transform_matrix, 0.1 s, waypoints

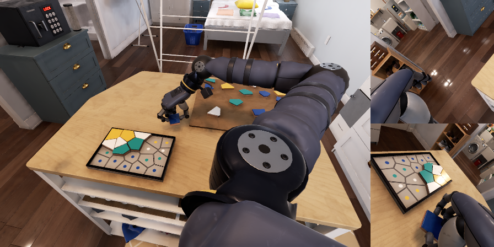R 355 -467 47, 0 0 -100, 74 67 0, 22, tips 17 21 107, 17 72 108, 6 45 62, -10 43 56, -22 41 51. L 610 -9 232, 1 0 -100, -100 0 -1, 96, tips 15 12 123, 21 -106 124, 4 -106 125, -13 -107 122, -28 -104 102. Base. Head -61 44. Camera 90 -72 496, 35 -63 -70, -88 -48 0
right matrix: -0.671 0.742 -0.002 0.355 0.742 0.671 0.000 -0.467 0.002 -0.002 -1.000 0.047; gripper: 0.022; thumb: 0.017 0.021 0.107; index: 0.017 0.072 0.108; middle: 0.006 0.045 0.062; ring: -0.010 0.043 0.056; little: -0.022 0.041 0.051
left matrix: 0.004 -1.000 0.006 0.610 -1.000 -0.004 0.004 -0.009 -0.004 -0.006 -1.000 0.232; gripper: 0.096; thumb: 0.015 0.012 0.123; index: 0.021 -0.106 0.124; middle: 0.004 -0.106 0.125; ring: -0.013 -0.107 0.122; little: -0.028 -0.104 0.102
base: 0.000 0.000 0.000
head: -1.067 0.772

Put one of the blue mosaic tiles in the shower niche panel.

right matrix: -0.924 0.382 -0.002 0.408 0.382 0.924 -0.004 -0.368 0.000 -0.004 -1.000 0.047; gripper: 0.007; thumb: 0.017 0.029 0.104; index: 0.018 0.064 0.105; little: -0.021 0.041 0.051
left matrix: 0.004 -1.000 0.005 0.610 -1.000 -0.004 0.004 -0.009 -0.004 -0.005 -1.000 0.232
head: -1.065 0.772
